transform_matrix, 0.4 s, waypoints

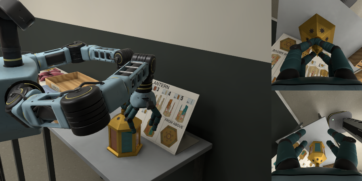R 427 -292 271, 0 0 -100, -98 18 0, 55, tips 18 -36 131, 19 36 131, -19 36 131, -19 -36 131. L 482 -7 228, 1 0 -100, -68 74 0, 0, tips 20 0 128, 19 -8 132, -19 -4 131, -19 6 131. Base. Camera 61 -1004 704, 40 84 -35, 90 -43 1
right matrix: -0.184 -0.983 0.003 0.427 -0.983 0.184 0.000 -0.292 0.000 -0.003 -1.000 0.271; gripper: 0.055; thumb: 0.018 -0.036 0.131; index: 0.019 0.036 0.131; middle: -0.019 0.036 0.131; ring: -0.019 -0.036 0.131
left matrix: -0.736 -0.677 0.005 0.482 -0.677 0.736 -0.001 -0.007 -0.003 -0.004 -1.000 0.228; gripper: 0.000; thumb: 0.020 0.000 0.128; index: 0.019 -0.008 0.132; middle: -0.019 -0.004 0.131; ring: -0.019 0.006 0.131
base: 0.000 0.000 0.000

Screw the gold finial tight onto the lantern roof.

right matrix: -0.184 -0.983 0.003 0.427 -0.983 0.184 -0.002 -0.291 0.001 -0.003 -1.000 0.271; gripper: 0.056; index: 0.019 0.037 0.131
left matrix: -0.603 -0.798 0.003 0.481 -0.798 0.603 0.001 -0.007 -0.003 -0.002 -1.000 0.229; gripper: 0.021; thumb: 0.019 0.020 0.131; index: 0.019 -0.019 0.131; middle: -0.019 -0.019 0.131; ring: -0.019 0.020 0.131
